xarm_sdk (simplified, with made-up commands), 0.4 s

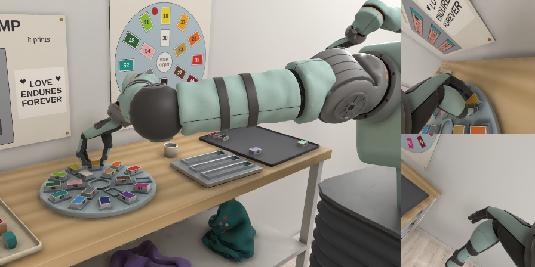R 506 -268 1009, 0 0 -100, 100 0 0, 81, tips 13 -10 103, 18 89 104, 3 90 105. L 517 515 827, 1 4 -100, -24 -97 -4, 14, tips 13 -26 104, 18 -52 105, 3 -53 105. Base. Camera -345 805 1199, 79 -53 -31, -55 -84 5
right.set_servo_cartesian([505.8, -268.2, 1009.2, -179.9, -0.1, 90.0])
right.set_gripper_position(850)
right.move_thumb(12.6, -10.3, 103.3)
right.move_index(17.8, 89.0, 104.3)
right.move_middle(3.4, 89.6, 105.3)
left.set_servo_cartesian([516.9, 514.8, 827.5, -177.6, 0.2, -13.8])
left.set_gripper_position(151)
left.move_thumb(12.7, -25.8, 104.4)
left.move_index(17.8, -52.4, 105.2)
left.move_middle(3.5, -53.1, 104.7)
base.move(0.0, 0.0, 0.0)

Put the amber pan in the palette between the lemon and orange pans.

right.set_servo_cartesian([505.8, -268.2, 1009.4, -179.9, -0.2, 90.0])
left.set_servo_cartesian([517.1, 514.4, 827.2, -177.7, 0.2, -13.8])
left.set_gripper_position(205)
left.move_thumb(12.7, -22.9, 104.5)
left.move_index(18.0, -55.4, 105.3)
left.move_middle(3.4, -56.0, 104.6)
base.move(0.1, 0.0, 0.0)
